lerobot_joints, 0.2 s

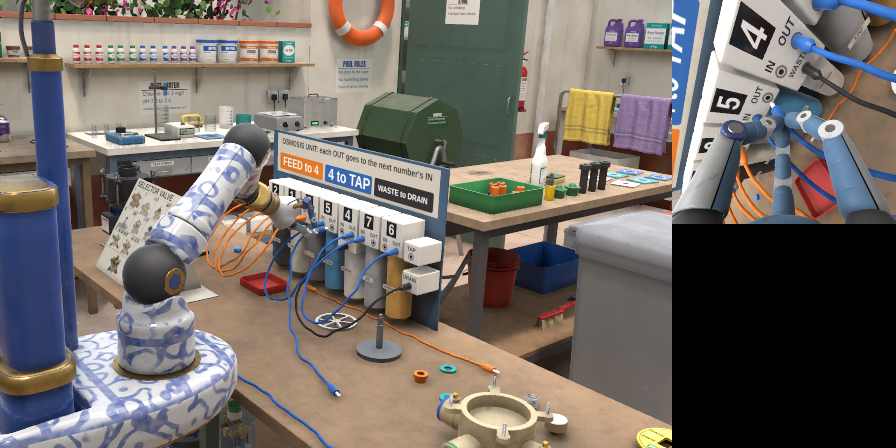R joints -16 49 38 87 73 -54 111, 674 340 213, 85 -3 -52, -52 2 -85, 4, tips 0 -8 145, 10 4 146, -10 4 146. Torso joints 516. Base. Camera -477 -1169 741, 61 75 -26, 78 -62 4
{"j1.pos": -16.3, "j2.pos": 48.7, "j3.pos": 38.0, "j4.pos": 86.6, "j5.pos": 73.3, "j6.pos": -54.3, "j7.pos": 111.2, "grip.pos": 2, "thumb_x.pos": 0.0, "thumb_y.pos": -8.4, "thumb_z.pos": 144.5, "index_x.pos": 9.9, "index_y.pos": 3.8, "index_z.pos": 146.0, "middle_x.pos": -9.7, "middle_y.pos": 3.7, "middle_z.pos": 146.2, "t1.pos": 515.8, "forward.pos": 0.0, "left.pos": 0.0, "turn_left.pos": 0.0}

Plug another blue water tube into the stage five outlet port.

{"j1.pos": -16.9, "j2.pos": 49.9, "j3.pos": 37.6, "j4.pos": 84.1, "j5.pos": 74.0, "j6.pos": -54.8, "j7.pos": 110.0, "grip.pos": 0, "thumb_x.pos": 0.0, "thumb_y.pos": -6.9, "thumb_z.pos": 143.8, "index_x.pos": 3.2, "index_y.pos": 1.5, "index_z.pos": 142.5, "middle_x.pos": -3.1, "middle_y.pos": 2.1, "middle_z.pos": 143.1, "t1.pos": 515.8, "forward.pos": 0.0, "left.pos": -0.2, "turn_left.pos": 0.0}
